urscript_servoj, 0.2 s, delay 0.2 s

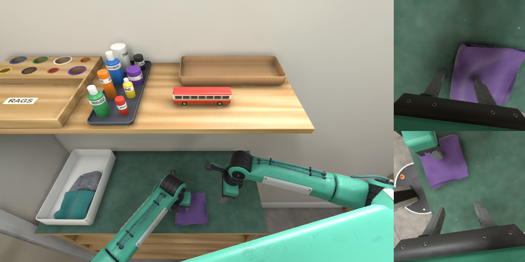R joints 23 48 -58 116 47 -77 -14, 416 -196 966, 5 17 -98, 94 -33 -1, 62. L joints 15 5 -50 85 17 -90 33, 433 -17 858, -1 -4 -100, -27 -96 4, 60. Torso joints 901. Base. Camera 131 -21 1690, 64 -16 -75, -24 -97 0
servoj([0.4052, 0.8302, -1.0127, 2.0330, 0.8140, -1.3450, -0.2380]) # right
rq_move(112) # right
servoj([0.2654, 0.0850, -0.8794, 1.4853, 0.2885, -1.5696, 0.5824]) # left
rq_move(116) # left
set_torso([0.901])
set_base([0.000, 0.000, 0.0000])

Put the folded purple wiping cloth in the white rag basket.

servoj([0.4056, 0.8300, -1.0125, 2.0316, 0.8151, -1.3446, -0.2391]) # right
servoj([0.2642, 0.0841, -0.8801, 1.4683, 0.2869, -1.5508, 0.5782]) # left
